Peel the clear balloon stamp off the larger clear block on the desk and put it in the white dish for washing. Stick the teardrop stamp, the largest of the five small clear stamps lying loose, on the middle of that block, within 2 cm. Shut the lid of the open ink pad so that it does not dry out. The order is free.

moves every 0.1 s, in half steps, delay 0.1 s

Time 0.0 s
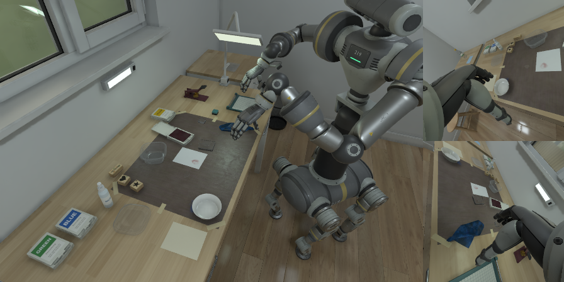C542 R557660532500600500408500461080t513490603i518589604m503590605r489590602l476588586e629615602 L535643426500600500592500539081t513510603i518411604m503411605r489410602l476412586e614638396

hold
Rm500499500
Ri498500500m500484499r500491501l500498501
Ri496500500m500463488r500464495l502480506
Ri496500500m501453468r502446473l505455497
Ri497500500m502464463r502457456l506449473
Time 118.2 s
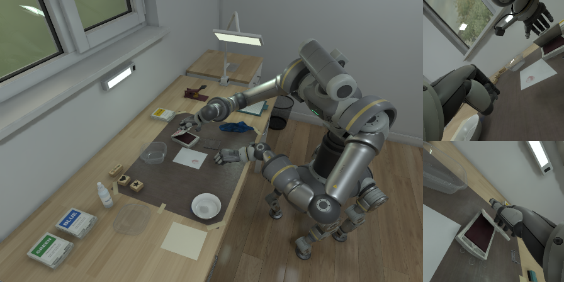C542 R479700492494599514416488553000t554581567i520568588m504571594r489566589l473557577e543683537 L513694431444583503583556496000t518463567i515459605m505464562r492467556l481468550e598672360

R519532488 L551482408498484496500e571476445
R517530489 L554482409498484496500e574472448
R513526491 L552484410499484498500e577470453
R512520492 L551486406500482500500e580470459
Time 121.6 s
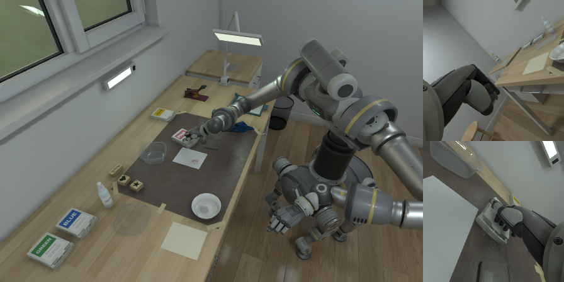C542 R483713488493599515417486554000t554581567i520567588m504571590r489566589l473557577e547689536 L552687353452584474574554539000t518463567i515459605m505464562r492467556l481468550e660645339

R500504500m501500505
hold
Rm501501504
hold
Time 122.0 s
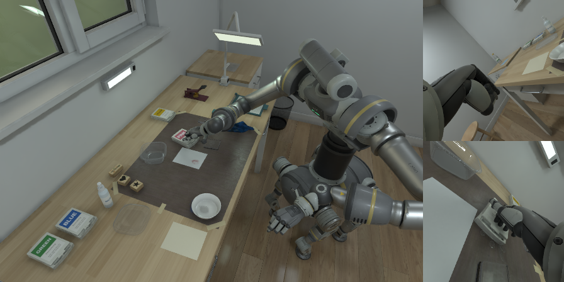C542 R483712488492599514417486554000t554581567i520567588m505570593r489566589l473557577e547689536 L552687353452584474574554539000t518463567i515459605m505464562r492467556l481468550e660645339

R502502499500500496500m500501503
R503482496
R503460496
R502446495499498498500m499500499
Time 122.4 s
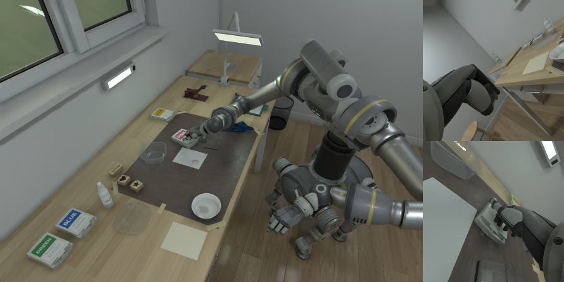C542 R484709488494599514417487554000t554581567i520567588m505571596r489566589l473557577e546688535 L551687353452584474575554539000t518463567i515459605m505464562r492467556l481468550e660645339

R502444490498496501500m499500497e468454508
R508448480499492503500e453424522
R517446464500486504500e454424515
R527450443499476507500e464442496
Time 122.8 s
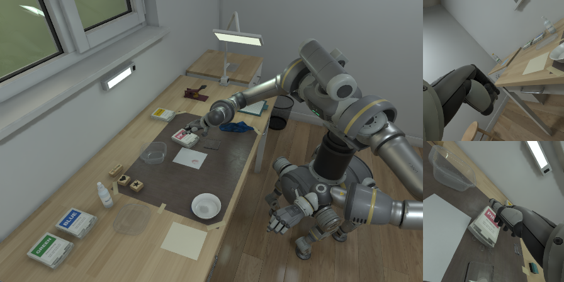C542 R485697484492599514414486550000t554581567i520567588m504571593r489566589l473557577e538675538 L552687353452584474574554539000t518463567i515459605m505464562r492467556l481468550e660645339

R530462428497470508500e475468482
R532470423498468510500e485488472
R532474423498466510500e489498465
R531472425498466510500e489498465
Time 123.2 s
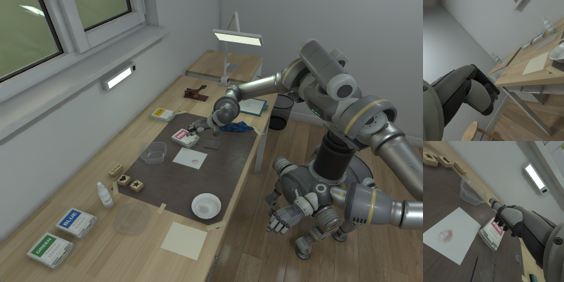C542 R491689468482598510407480530000t554581567i520567588m504571593r489566589l473557577e533670533 L551687353452584474574554539000t518463567i515459605m505464562r492467556l481468550e660644339

R532474427498468510500e489498465
R528476432498472510500e491496466
R523480445497476508500e492496472
R516486465498484505500
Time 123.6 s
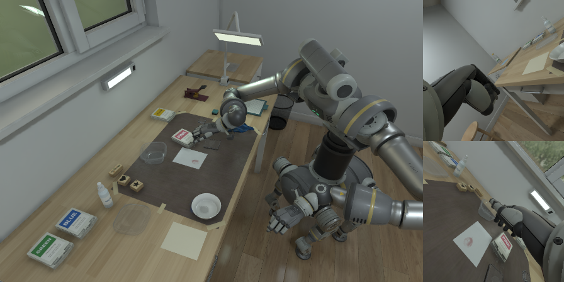C542 R497683453473596504404473508000t554581567i520567588m504571593r489566589l473557577e531670526 L552687353452584474574554539000t518463567i515459605m505464562r492467556l481468550e660644339

R505496484
R500500496
hold
hold
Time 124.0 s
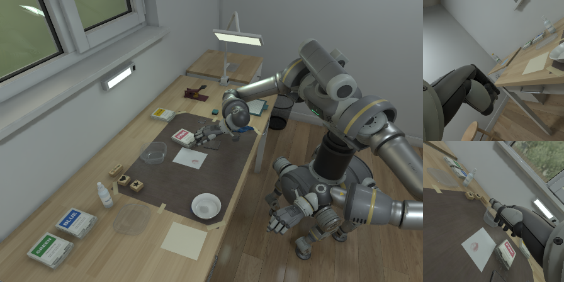C542 R498682449471596502404471503000t554581567i520567588m504571593r489566589l473557577e530670524 L552687353452584474574554539000t518463567i515459605m505464562r492467556l481468550e660645339

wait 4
R498502501
hold
hold
hold
